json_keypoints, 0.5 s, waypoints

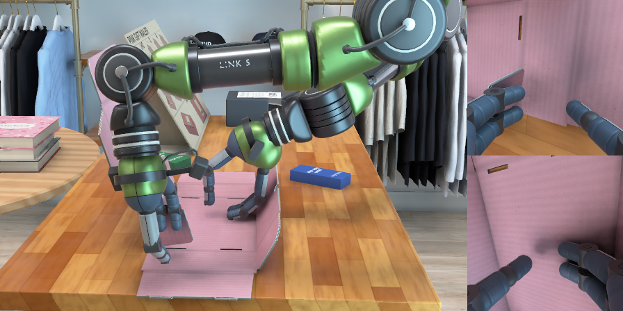R 440 10 27, 47 0 -88, -88 0 -47, 26, tips 0 -22 145, 12 21 147, -12 21 147. L 507 215 48, -17 -41 -89, -1 91 -42, 42, tips 0 30 146, 12 -28 146, -12 -29 146. Base. Camera 370 1125 422, 4 -96 -27, -100 -5 0
{"right": {"points": [383.1, 10.3, 133.0, 460.0, 10.0, 38.1, 419.6, 9.8, 16.4], "thumb": [0.0, -21.8, 145.1], "index": [11.5, 21.2, 146.7], "middle": [-11.5, 21.1, 146.7]}, "left": {"points": [526.8, 264.6, 155.6, 506.5, 242.9, 35.3, 507.2, 186.9, 61.2], "thumb": [0.0, 30.0, 145.7], "index": [11.5, -28.3, 146.4], "middle": [-11.5, -29.2, 146.4]}, "base": [0.0, 0.0, 0.000]}

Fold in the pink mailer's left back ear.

{"right": {"points": [381.2, 9.2, 123.8, 466.9, 9.0, 33.5, 407.9, 8.8, 2.2], "thumb": [0.0, -22.1, 145.2], "index": [11.5, 41.3, 150.5], "middle": [-11.5, 43.0, 150.4]}, "left": {"points": [518.9, 203.7, 158.7, 496.9, 182.0, 38.6, 497.5, 125.2, 65.1], "thumb": [0.0, 30.3, 144.9], "index": [11.5, -28.8, 146.4], "middle": [-11.5, -29.3, 146.3]}}
